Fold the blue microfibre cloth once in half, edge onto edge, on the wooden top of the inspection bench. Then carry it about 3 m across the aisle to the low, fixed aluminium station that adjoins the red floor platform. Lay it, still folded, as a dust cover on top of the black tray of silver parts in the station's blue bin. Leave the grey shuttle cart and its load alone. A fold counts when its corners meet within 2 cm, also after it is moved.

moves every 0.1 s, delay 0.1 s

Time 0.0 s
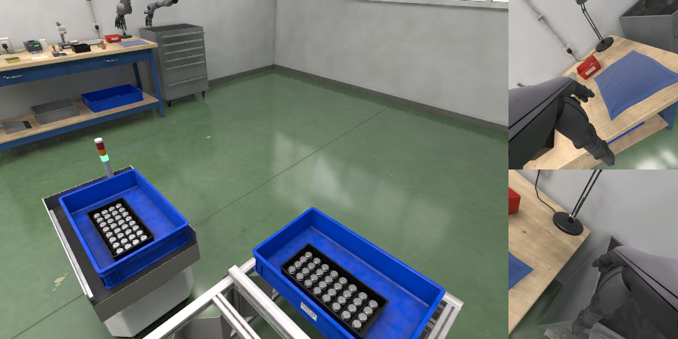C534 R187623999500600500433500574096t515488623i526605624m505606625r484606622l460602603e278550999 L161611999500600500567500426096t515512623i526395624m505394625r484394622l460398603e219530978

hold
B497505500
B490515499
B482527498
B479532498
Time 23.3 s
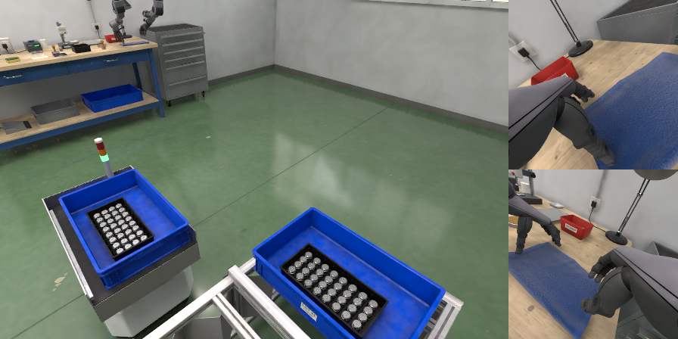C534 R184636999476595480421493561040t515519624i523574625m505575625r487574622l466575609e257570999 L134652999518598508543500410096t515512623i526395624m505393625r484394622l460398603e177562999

L500505500
L500503500
L500502500
L499502500
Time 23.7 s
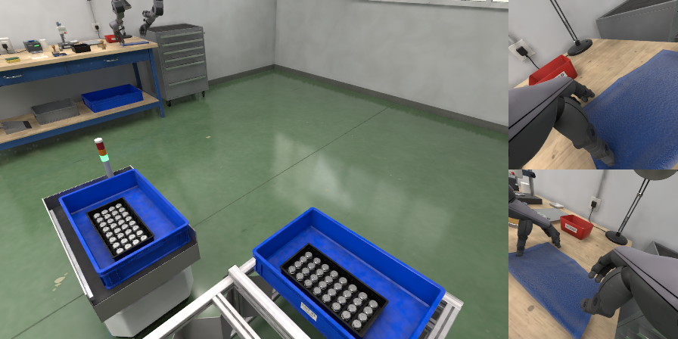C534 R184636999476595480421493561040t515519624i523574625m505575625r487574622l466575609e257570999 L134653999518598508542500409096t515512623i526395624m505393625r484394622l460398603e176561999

hold
L500502500t500498501i500502501m500503501r500502500l500501501
L501502499t500497501m500502501r500505500l501503502
L501501498t500491503i500504502m500504501r501506500l501504502
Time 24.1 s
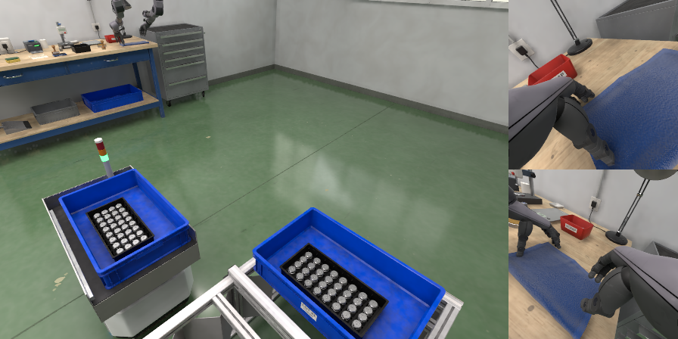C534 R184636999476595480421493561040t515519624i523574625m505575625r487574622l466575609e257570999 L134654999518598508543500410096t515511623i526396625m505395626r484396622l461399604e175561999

L502501497t500498501i500501501m500503500r500502500l500501501
L502501497t500496501i500504501m500504500r500502500l500502501
L502501497t500497500i500503500m500504500r500502500
L502501496t500495501i500501500m500501500r500504500l501503501
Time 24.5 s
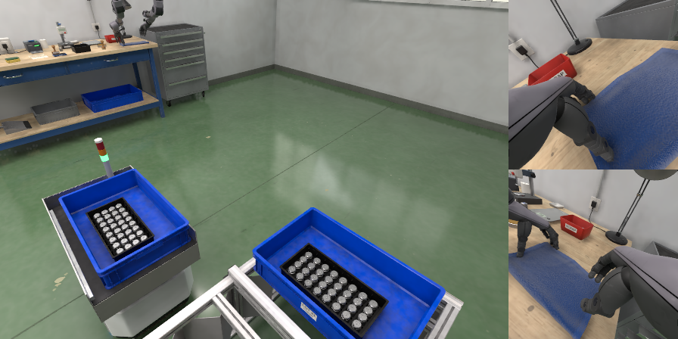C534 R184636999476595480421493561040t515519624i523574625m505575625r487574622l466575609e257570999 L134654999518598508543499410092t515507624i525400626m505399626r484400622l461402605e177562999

L502501496t500486502i500505501m500502500
L502502496t500478503i499510502m500505500r500503500l500502501
L501501497t500477502i499511502
L501501498t500480500m500505500l500501501
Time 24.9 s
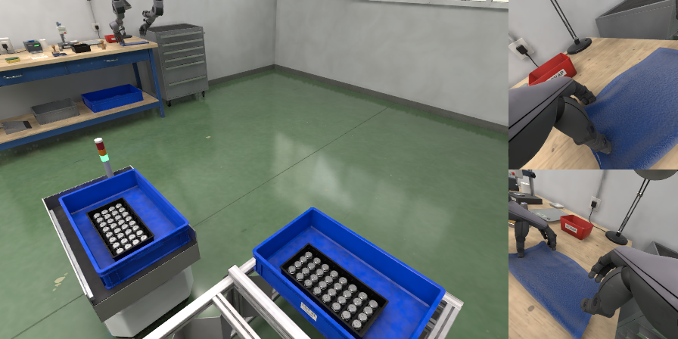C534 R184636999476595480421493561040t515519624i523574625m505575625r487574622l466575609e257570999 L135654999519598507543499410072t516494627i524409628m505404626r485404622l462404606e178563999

Lt500485499i500505500m500503500r500502500l500502501
L501503499t500489499m500503500r500503500l501502501
Lt500491498i500504499m500504500r500504500l501503501
Lt500492498i500504499m500504500r500504500l501504501
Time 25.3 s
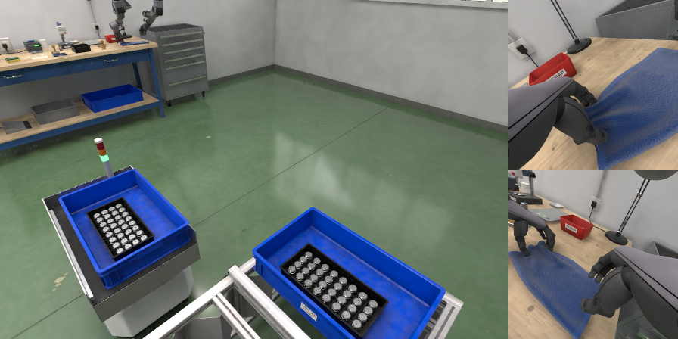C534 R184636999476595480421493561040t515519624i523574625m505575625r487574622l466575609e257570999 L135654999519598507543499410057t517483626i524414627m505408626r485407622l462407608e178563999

Lt499492498i500504499m500504500r500505500l501504502
Lt499489497i499511498m500512499r501507500l501506501
Lt499493498i499509498r501509500l502508501
Li499509498m500512499r501510500l502510500
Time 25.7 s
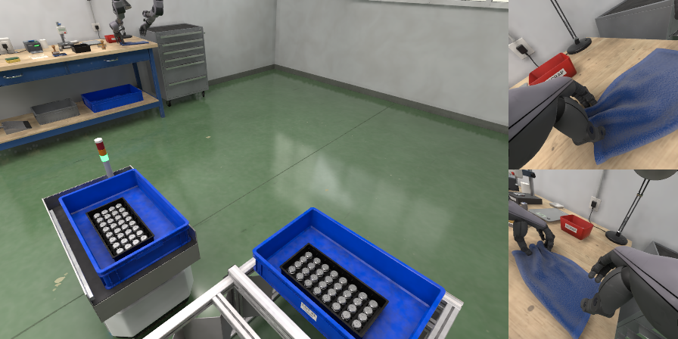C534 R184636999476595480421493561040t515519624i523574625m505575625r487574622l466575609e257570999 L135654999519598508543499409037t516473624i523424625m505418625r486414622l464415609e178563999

Lt499499500m500507500r501511500l502510500
Lt499501500i500502500r501511500l502510500
Lt499502500m500503500r501510500l502508500
Lt499502500l501506500
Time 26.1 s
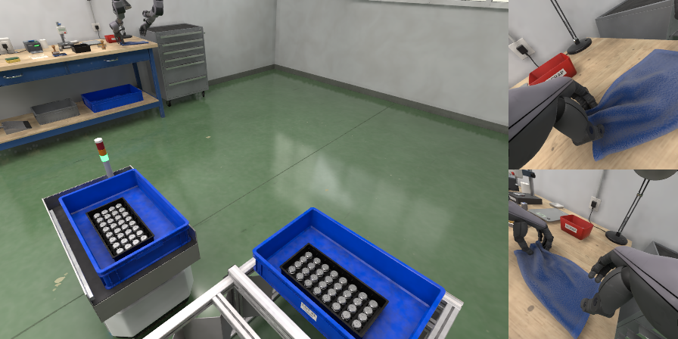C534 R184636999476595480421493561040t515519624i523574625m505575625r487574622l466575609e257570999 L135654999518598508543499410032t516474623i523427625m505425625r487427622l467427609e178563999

Lt499503500r500504500
Lt499503501
L501501499t499504502i500498501m500499501r500499500l500499500
L501501497t499515503i501488503m500489502r499487502l498490500
L502502496t499529502i502476502m500476502r498474502l496479499
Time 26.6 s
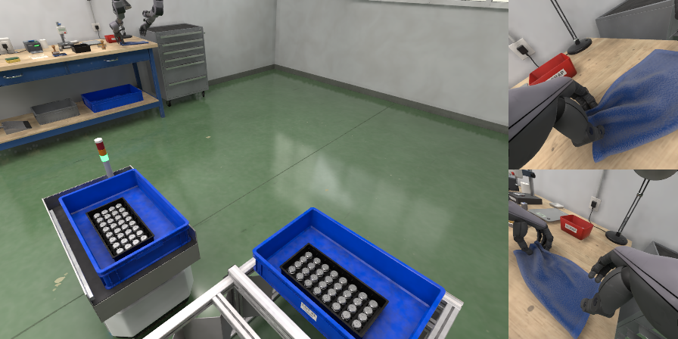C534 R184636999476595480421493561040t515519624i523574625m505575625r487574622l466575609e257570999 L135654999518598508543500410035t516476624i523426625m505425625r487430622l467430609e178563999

L503502495501500500500t500532499i502474499m500473500r498474501l494470494
L503503495t499531495i502481497m500478498r498476498
L503503495t499523494i501490497m500489498r499485498
L502502496t499516494r499490498
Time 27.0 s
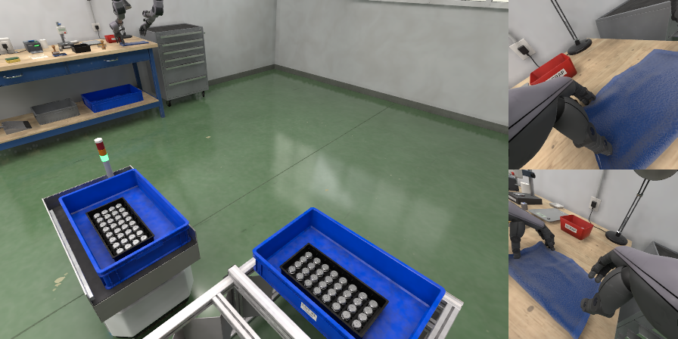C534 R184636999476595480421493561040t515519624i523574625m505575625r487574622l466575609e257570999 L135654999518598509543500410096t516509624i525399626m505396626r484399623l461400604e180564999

L502501496501500501500
L502500497r500499500
L502500497t500499500r500501500
L501500498t500497501
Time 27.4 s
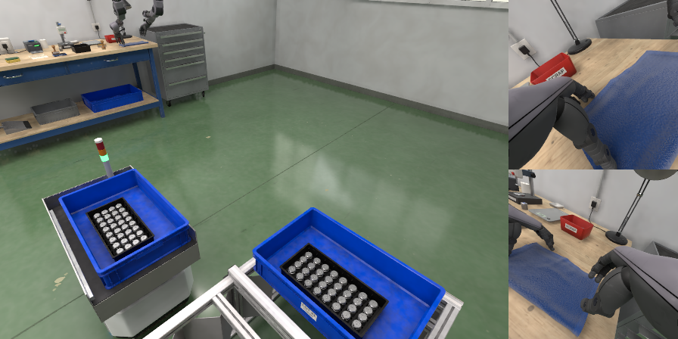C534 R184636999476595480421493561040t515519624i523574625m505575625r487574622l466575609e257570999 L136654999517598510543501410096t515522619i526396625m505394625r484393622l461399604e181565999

Lt500493503
Lt500492503
Lt500492503
Lt500493503
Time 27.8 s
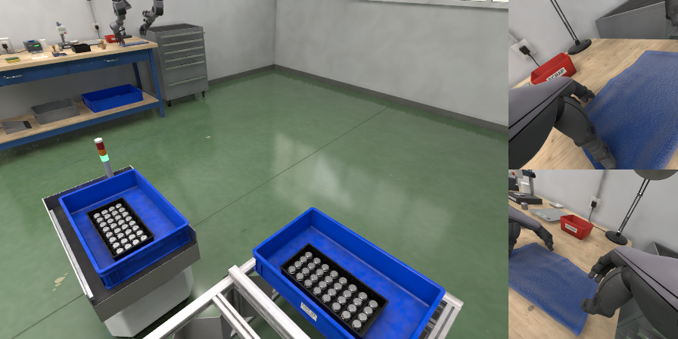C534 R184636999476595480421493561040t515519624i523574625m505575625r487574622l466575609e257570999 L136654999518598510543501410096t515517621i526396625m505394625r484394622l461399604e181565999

Lt500494502
hold
Lt500496501
hold
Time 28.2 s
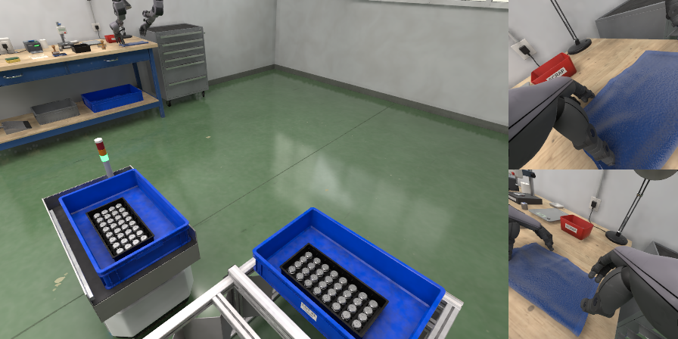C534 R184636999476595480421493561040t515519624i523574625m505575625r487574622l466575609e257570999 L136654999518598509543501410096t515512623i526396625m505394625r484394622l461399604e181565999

hold
hold
Lt499497501
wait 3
Lt499498501
hold
hold
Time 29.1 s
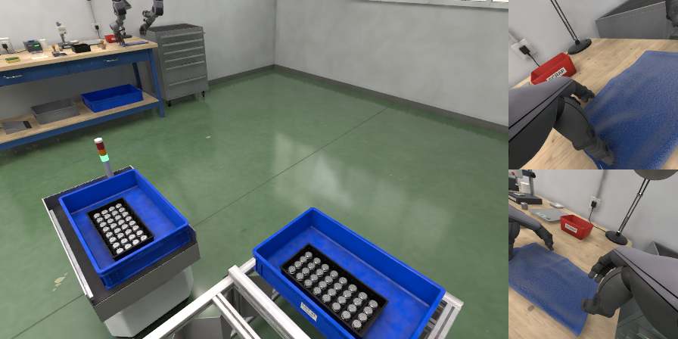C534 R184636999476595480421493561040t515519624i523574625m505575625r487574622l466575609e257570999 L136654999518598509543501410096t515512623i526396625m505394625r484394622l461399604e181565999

R501501499t500499500i500501500m500501500r500501500l500501500 L500498499501500499500
R501502498500499500500t500497500i500503500m500503500r500503500l499503500 L500495499502500499500t500495501i500502500m500502500r500502500l500502501
R502502497 L500491498503500498500t500493501i500505500m500505500r500505500l501504502
R502502497501499500500 L501488497503500497500t500491501i499508500m500509500r501508500l501507503
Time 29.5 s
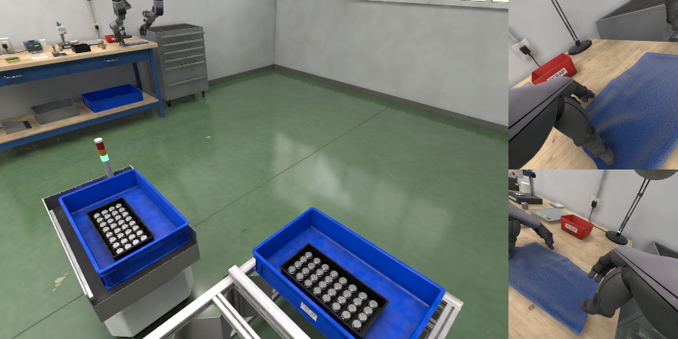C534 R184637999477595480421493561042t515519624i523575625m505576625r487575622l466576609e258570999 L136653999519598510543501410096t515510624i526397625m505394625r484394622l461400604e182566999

R503503496501499500500 L502486495503500496500t500490500i499508499m500510500r501510500l502507503
R503503496501498500500 L504486493503500496500t500492500i499509499m500511500r501511500l502507503
R504504496501498500500 L505486491502500497500t500495499i499510500m500511500r501511500l502507501
R504504496501498500500 L506487489502499498500t500497498i499510500m500511500r501511500l502508500
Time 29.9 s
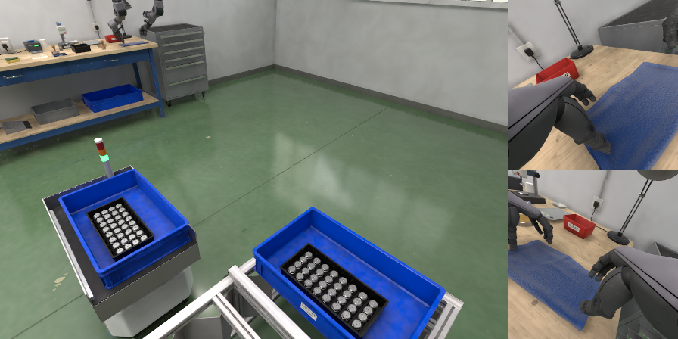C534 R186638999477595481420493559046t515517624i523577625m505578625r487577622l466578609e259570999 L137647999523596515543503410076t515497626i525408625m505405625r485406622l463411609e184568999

R504504496 L507490487502499499500t500495499i499511500m500511500r501511500l502510500
R503503496501498499500 L508492487502499499500t500492500i499511500m500511500r501511500l502509500
R503503496 L509494486502499499500t500490500i499511500m500511500r501511500l502510500
R503504495501498500500 L509496485502499499500t500489500i499506500m500511500r501511500l501504500
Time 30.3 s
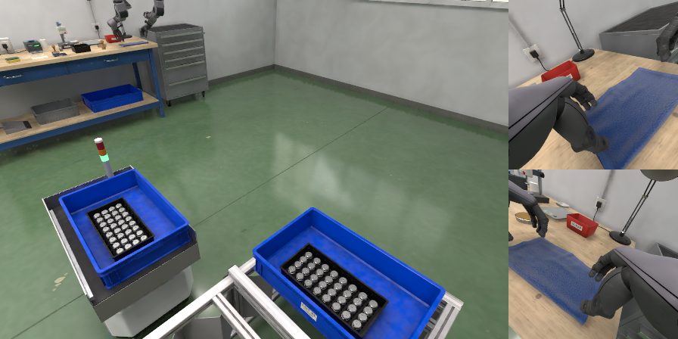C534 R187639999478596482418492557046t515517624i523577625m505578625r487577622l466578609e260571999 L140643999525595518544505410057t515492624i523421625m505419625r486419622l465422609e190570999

R504504495 L509498485t500489500i500505500m500505500r500505500l501504500
R504504496501498500500 L509498485502500500500t500490500i500504500m500505500r500504500l501503500
R503503497 L509500487502499500500t500496500i500504500m500501500
R503503496501499500500 L508502488501499499500t500501500i500501500m500501500l500501500
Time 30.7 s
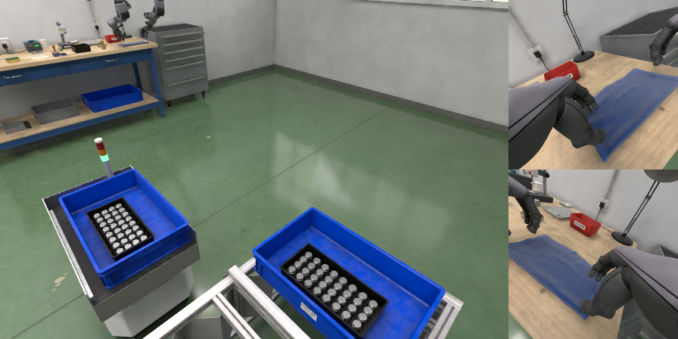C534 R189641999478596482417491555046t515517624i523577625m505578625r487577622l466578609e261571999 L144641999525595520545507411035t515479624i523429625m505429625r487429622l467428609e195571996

R502502497501499500500 L506502491501500499500t500499500m500501500
R501502498 L504502494501500500500t500496500i500502500
L502502497t501487498i500506499m500503499
Lt500498500i500500501m500501500
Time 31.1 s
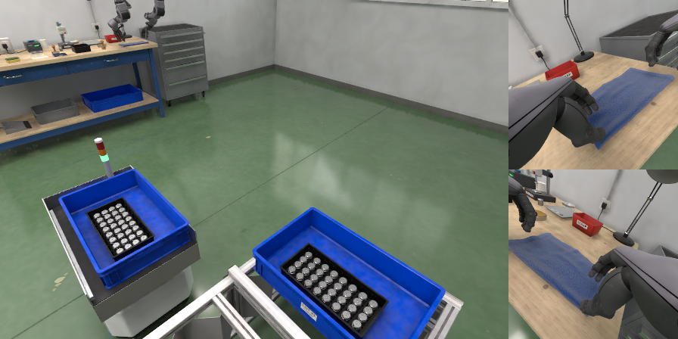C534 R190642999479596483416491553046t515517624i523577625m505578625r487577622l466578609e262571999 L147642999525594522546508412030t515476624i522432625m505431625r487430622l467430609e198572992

R500500500 Li500498500m500499500
L500500500
R500501500501500500500 L501501499m500499500
R499507501502499499500 L502507498500500502500
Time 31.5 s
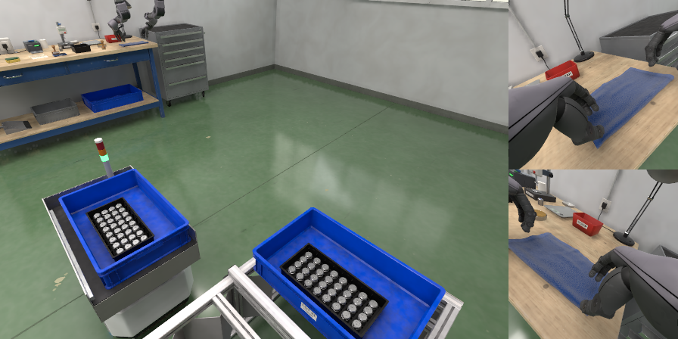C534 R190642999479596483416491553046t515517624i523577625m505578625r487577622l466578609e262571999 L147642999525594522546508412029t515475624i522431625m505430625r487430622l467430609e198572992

R498514500503498498500 L503514496500500504500t500501500
R497518501504498498500 L504518496500501505500
R497519500504499498500 L503519497501501505500
R499515500503499499500 L501516498501501504500
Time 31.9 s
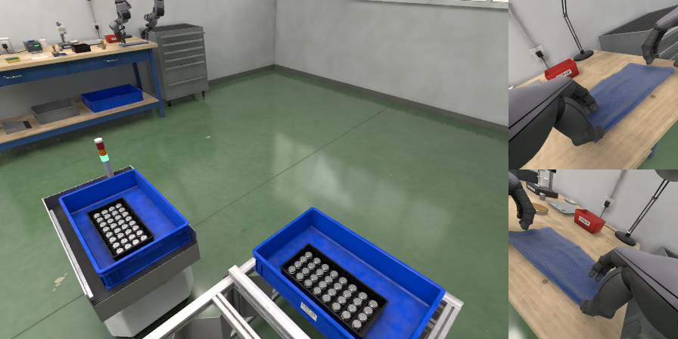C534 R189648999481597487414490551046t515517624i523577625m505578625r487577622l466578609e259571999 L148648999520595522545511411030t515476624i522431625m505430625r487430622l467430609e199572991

R500511500503499499500 L500512499500500503500
R500508500 L500507500
R499505500 L501505500
R500503499 L500503500
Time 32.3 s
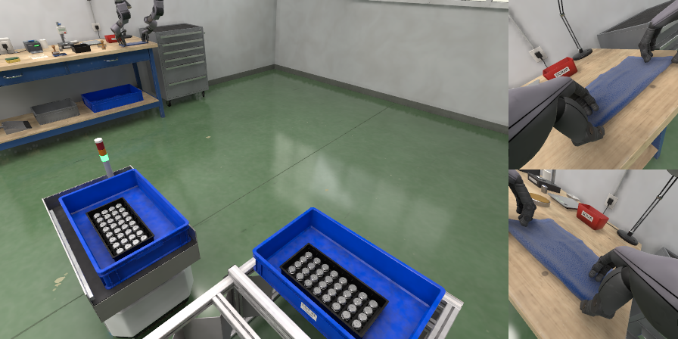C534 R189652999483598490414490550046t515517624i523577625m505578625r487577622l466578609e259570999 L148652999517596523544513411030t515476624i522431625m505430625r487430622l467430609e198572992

R500502500 L500502500
R500503500 L500503500
R500503500t500503500i500499500m500498500r500498500l500499500 L500503500t500498500i500501500m500501500r500502500l500502500
R501503500t500506500i500495500m500495500r500495500l501495500 Lt500495500i500504500m500504500r500505500l501505500
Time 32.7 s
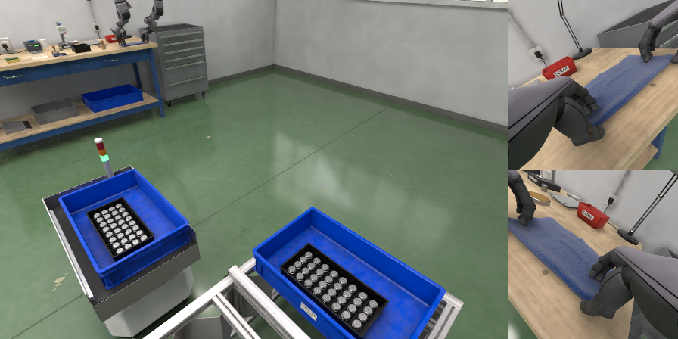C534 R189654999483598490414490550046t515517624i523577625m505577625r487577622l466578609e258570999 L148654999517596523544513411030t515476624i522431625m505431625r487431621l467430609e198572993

Rr500495500
R501502499t500505500i500495500m500495500r500495500l501495500 L501502499t500496500i500504500m500504500r500505500l501505500
R501503499t500504500i500495500m500495500r500494500l501495500 L501503498t500496500i500504500m500504500r500505500l501505500
Rt500504500i500495500m500495500l501495500 Lt500496500i500504500m500504500r500505500l501505500
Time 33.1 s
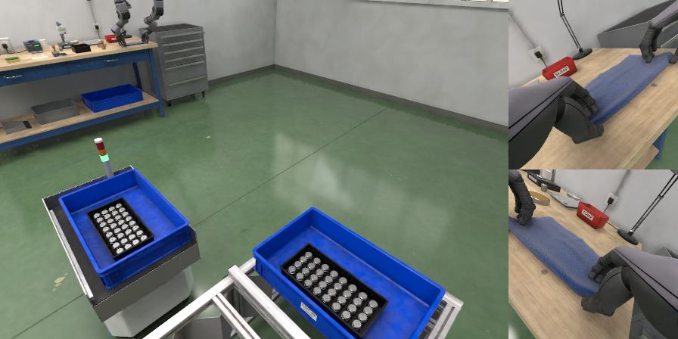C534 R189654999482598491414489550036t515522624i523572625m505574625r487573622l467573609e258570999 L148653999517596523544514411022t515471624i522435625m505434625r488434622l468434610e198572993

Rt500504500i500495500m500495500r501494500l501495500 Lt500496500i500504500m500504500r500505500l501506500
Rt500504500i500495500m500495500r501494500l501495500 Lt500496500i500504500m500505500r500506500l501506500
Rt500504500i500495500m500495500r501494500l501495500 Lt500496500i500504500m500505500r501506500l501506500
Rt500504500i500495500m500495500r501494500l501495500 L503504497t500496500i500505500m500505500r501506500l501506500
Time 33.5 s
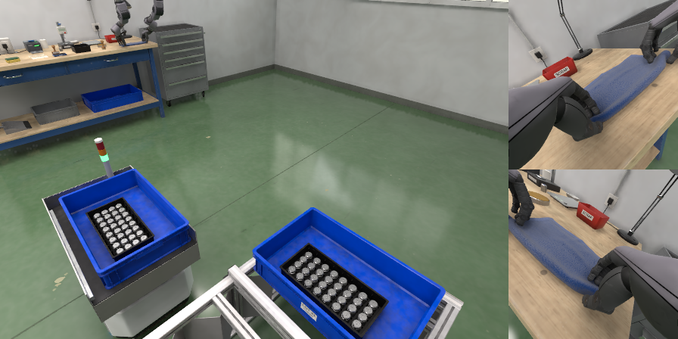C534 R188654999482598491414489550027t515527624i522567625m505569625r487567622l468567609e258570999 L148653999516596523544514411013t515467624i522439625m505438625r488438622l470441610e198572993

Rt500505500i499495500m500495500r501494499l501495500 L503504497t500496500i500505500m500505500r501507499l501506500
R503504497i499494500m500495500r501494499l501495500 Lt500495500i499505500m500506500r500501499l501506500
Rt500505500i499494500m500495500r501494500l501495500 Lt500494500i499506500m500506500l501505500
R503503497t500505500i499493500m500495500l501495500 L503503496t500494499i499507499m500506499
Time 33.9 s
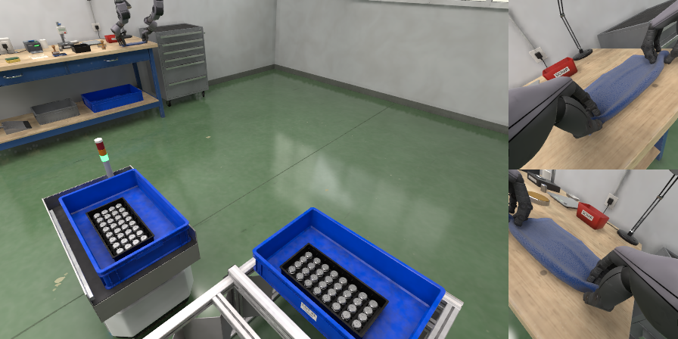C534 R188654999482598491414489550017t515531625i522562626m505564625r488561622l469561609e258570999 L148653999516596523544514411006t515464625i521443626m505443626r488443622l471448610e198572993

Rt500505500i499493499m500495500r500495500l501494500 Lt499492499i499508499m500502499
Rt500506499i499492499m500495500r501494499l501494500 Lt500492498i500506498m500504498
Rt500508499i499491499m500495500r501493499l501494500 L502504497t501483494i499510496m500506497r500501500
Rt500504499m500497500l501494500 Lt502475490i499514494m500509496r500502499
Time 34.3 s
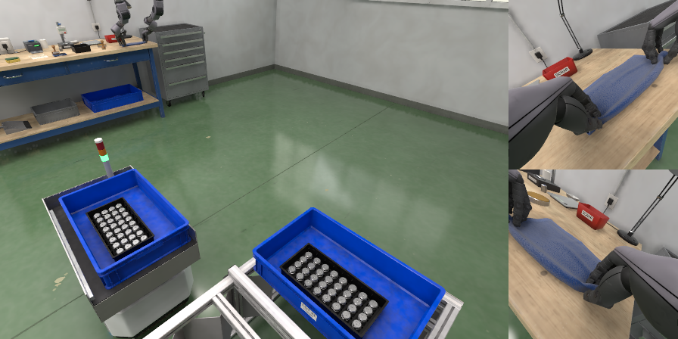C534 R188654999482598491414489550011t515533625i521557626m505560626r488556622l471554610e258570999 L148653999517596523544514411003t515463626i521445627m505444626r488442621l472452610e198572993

Rt500512497i499492497m500497499l500499500 Lt502472488i499516493m500510496
Rt501523493i499487495m500494498r500496500l500499499
R504503498t502530489i499484493m500492497
Lm500509496
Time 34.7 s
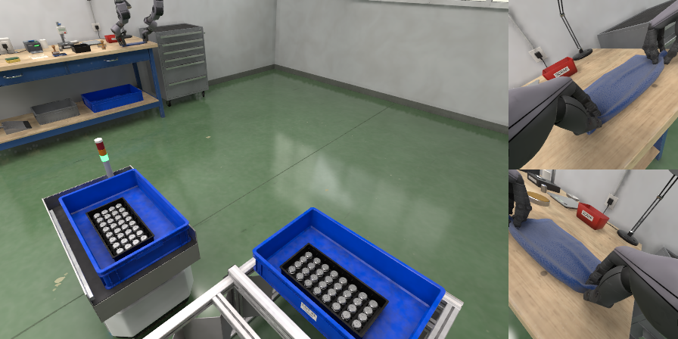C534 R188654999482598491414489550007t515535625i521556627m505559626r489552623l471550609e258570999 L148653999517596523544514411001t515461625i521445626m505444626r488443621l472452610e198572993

Rr500496499
Ri499482493r500494497
hold
R503503498 L502502497
R502498500499500500500r500496498 L501498498
R501491501499500501500r500497499 L499492499500501499500
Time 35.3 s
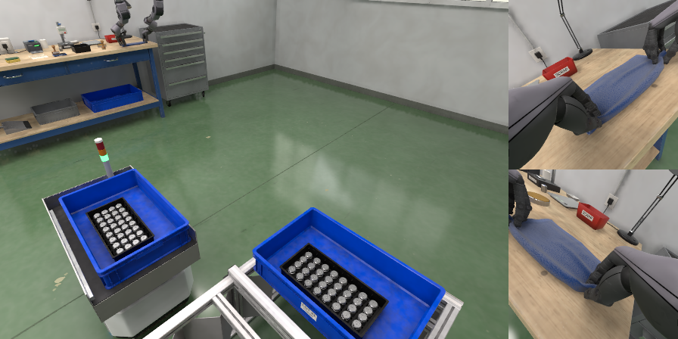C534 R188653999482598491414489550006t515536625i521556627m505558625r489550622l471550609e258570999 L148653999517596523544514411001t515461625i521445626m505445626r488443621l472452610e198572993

R498483504498501502500m500493497 L497484503501501499500
R495477507498501503500 L493476507502501500500
R493472511499501503500 L491471511502501500500
R491469512499501504500r500497499 L489468513502502500500
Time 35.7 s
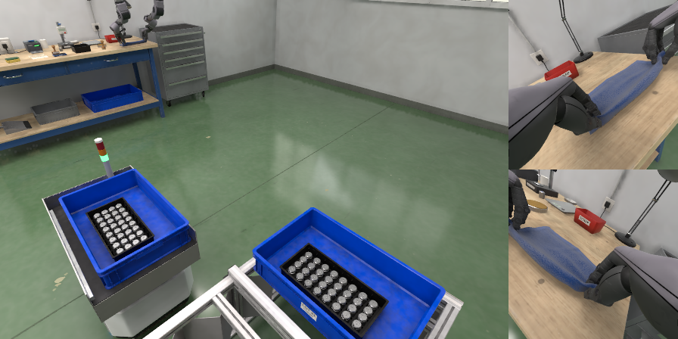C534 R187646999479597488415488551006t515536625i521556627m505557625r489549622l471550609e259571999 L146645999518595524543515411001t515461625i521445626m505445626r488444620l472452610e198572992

R489466515499502504500 L486467517502502500500
R488469517499502503500 L484469520502501500500
R487470518500502503500 L482470523502501501500
R486472520501502503500 L481472525502501501500
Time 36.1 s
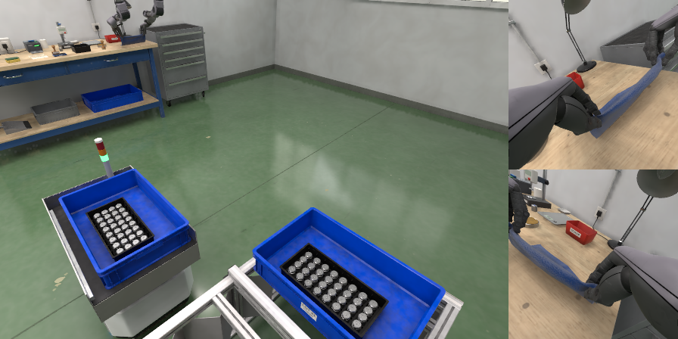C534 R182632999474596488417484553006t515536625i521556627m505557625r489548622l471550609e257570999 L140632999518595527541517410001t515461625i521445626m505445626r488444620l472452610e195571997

R486475521501502503500 L480475526502501501500
R485479521501503502500 L480479526501501502500
R486483520502503501500 L480482526501501503500
R486485518502502501500 L482485525501500503500
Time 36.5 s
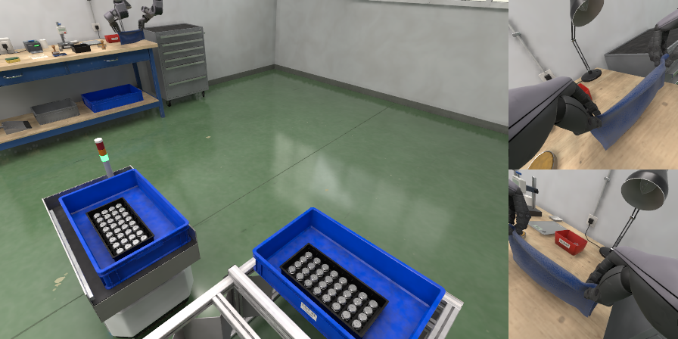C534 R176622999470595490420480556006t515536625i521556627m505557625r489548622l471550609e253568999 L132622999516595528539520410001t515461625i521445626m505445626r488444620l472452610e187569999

R489489515502502501500 L485489520
R492492512502502501500 L488492516500500502500
R494495508 L491495511500500502500
R496497506501501500500 L495497508500500502500
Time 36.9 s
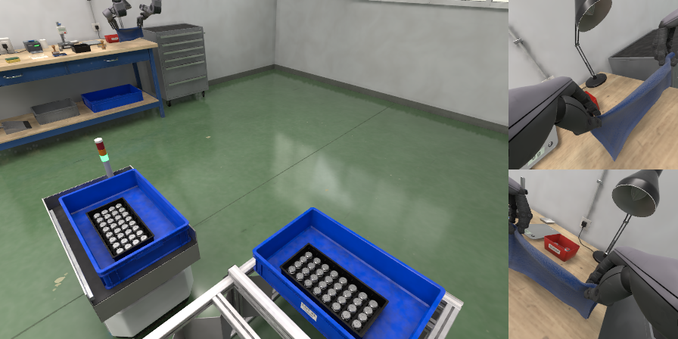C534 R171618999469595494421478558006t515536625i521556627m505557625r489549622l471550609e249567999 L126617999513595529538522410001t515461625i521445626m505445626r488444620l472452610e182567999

R498499503
hold
hold
L500500500
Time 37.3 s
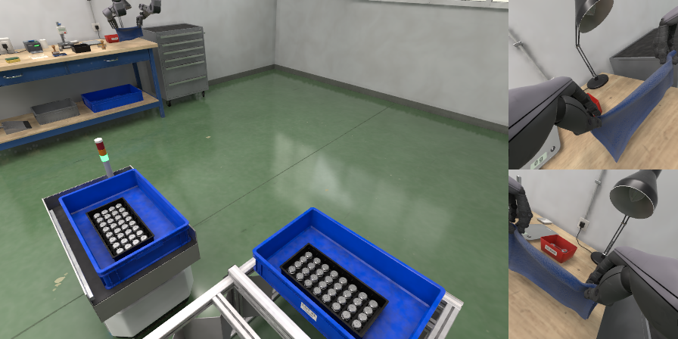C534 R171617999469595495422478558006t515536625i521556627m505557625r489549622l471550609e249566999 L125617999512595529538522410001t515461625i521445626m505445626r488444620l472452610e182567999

hold
hold
hold
hold
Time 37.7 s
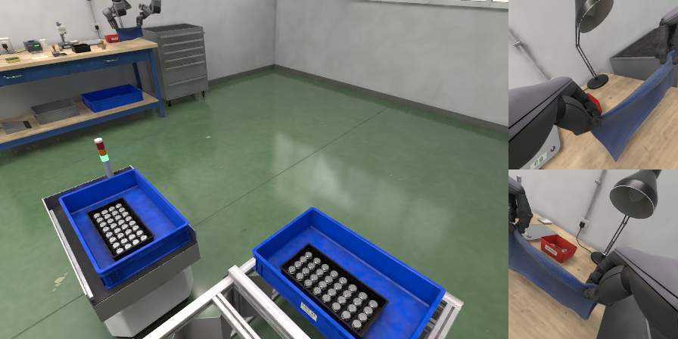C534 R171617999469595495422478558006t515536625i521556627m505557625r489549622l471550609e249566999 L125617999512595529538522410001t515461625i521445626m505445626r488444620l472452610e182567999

hold
hold
hold
hold
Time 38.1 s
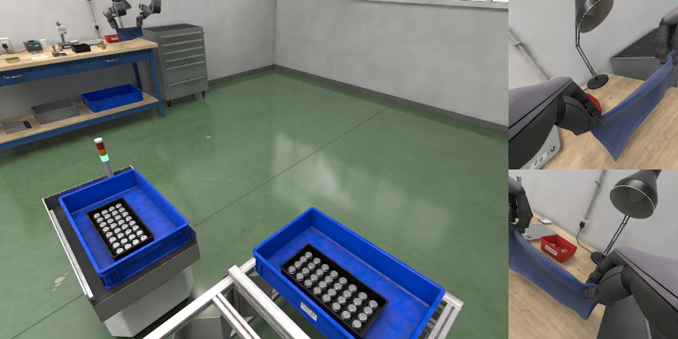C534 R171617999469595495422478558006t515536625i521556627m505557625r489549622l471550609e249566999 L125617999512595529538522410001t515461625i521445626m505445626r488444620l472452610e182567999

hold
hold
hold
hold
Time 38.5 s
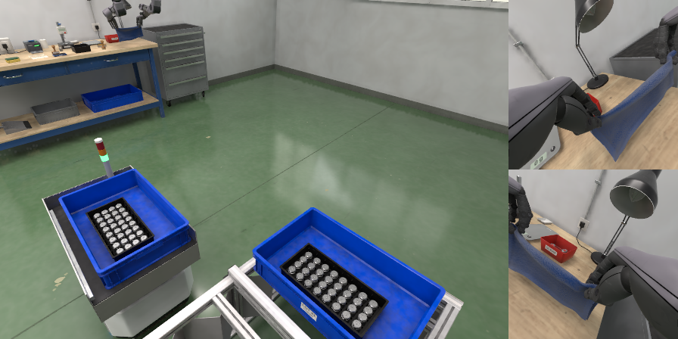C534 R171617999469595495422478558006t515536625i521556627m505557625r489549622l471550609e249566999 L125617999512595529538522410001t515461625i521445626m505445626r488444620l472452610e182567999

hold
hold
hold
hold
